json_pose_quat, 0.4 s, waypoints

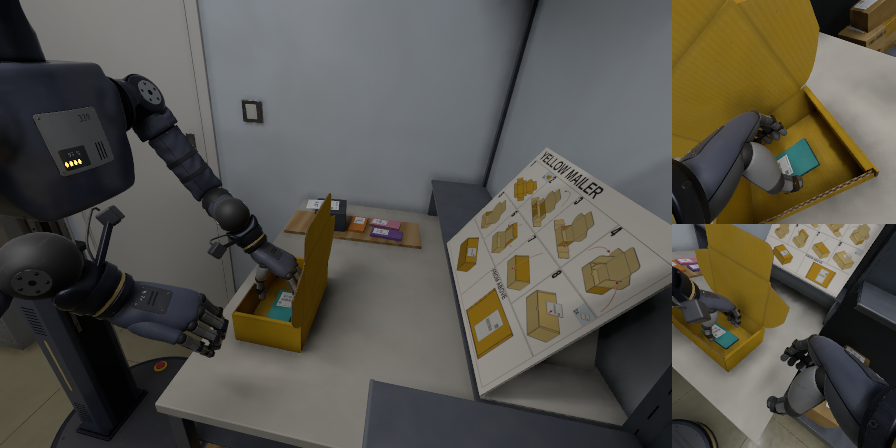R 461 -201 170, -9 33 -94, 97 26 0, 59, tips 15 10 124, 21 84 125, 4 84 125, -13 85 121, -28 87 109. L 520 21 59, 0 0 -100, -100 0 0, 68, tips 15 -5 124, 21 -88 126, 4 -88 125, -12 -89 121, -27 -91 109. Base. Camera 746 -518 564, -16 87 -47, 98 21 4
{"right": {"position": [0.461, -0.201, 0.170], "rotation": [0.136, -0.600, -0.781, -0.104], "gripper": 0.059, "thumb": [0.015, 0.010, 0.124], "index": [0.021, 0.084, 0.125], "middle": [0.004, 0.084, 0.125], "ring": [-0.013, 0.085, 0.121], "little": [-0.028, 0.087, 0.109]}, "left": {"position": [0.520, 0.021, 0.059], "rotation": [0.000, 0.707, -0.708, 0.003], "gripper": 0.068, "thumb": [0.015, -0.005, 0.124], "index": [0.021, -0.088, 0.126], "middle": [0.004, -0.088, 0.125], "ring": [-0.012, -0.089, 0.121], "little": [-0.027, -0.091, 0.109]}, "base": [0.000, 0.000, 0.000]}

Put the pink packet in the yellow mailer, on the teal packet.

{"left": {"position": [0.517, 0.064, 0.112], "rotation": [0.001, 0.709, -0.705, -0.001], "gripper": 0.066, "thumb": [0.015, -0.008, 0.124], "middle": [0.004, -0.087, 0.125], "ring": [-0.012, -0.088, 0.121], "little": [-0.027, -0.090, 0.109]}}
